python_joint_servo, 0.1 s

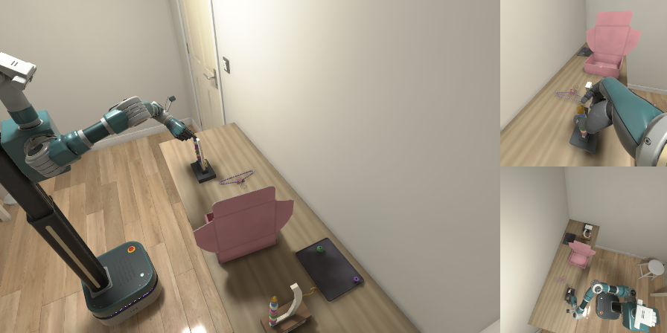R joints 106 6 -125 82 -111 97 4, 654 -66 232, 64 -14 -76, -13 -99 7, 17, tips 16 24 124, 15 69 125, 6 43 72, -10 41 62, -22 39 58. Torso joints 726. Base. Camera 239 -1208 1000, 42 63 -65, 81 -58 -4
arm.servo_j([1.855, 0.103, -2.178, 1.426, -1.931, 1.699, 0.072])
arm.gripper.move(0.017)
arm.move_thumb(0.016, 0.024, 0.124)
arm.move_index(0.015, 0.069, 0.125)
arm.move_middle(0.006, 0.043, 0.072)
arm.move_ring(-0.010, 0.041, 0.062)
arm.move_little(-0.022, 0.039, 0.058)
torso.move(0.726)
base.move(0.000, 0.000, 0.000)

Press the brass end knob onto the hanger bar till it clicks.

arm.servo_j([1.854, 0.104, -2.179, 1.428, -1.932, 1.699, 0.073])
arm.move_thumb(0.016, 0.023, 0.124)
arm.move_middle(0.006, 0.043, 0.073)
arm.move_ring(-0.010, 0.042, 0.065)
arm.move_little(-0.021, 0.039, 0.059)
